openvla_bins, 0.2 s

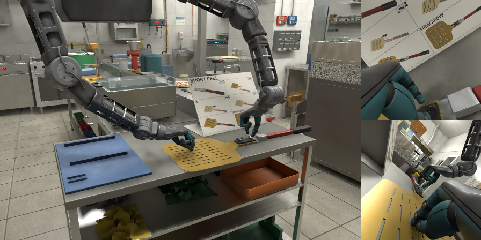R 36 119 1188, 55 78 30, 79 -60 12, 0, tips 15 51 122, 25 53 126, 6 54 126, -10 41 62. L 316 56 1258, 1 95 32, 57 25 -78, 8, tips 14 -31 124, 15 -63 125, 6 -44 75, -10 -40 66. Base. Camera 484, -1 -95 -30

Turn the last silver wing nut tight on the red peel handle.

128 128 128 128 128 128 0 128 128 128 128 128 128 128 128 128 128 128 128 128 125 127 127 42 100 24 128 128 128 128 128 128 128 128 128 128 128 128 128 128 128
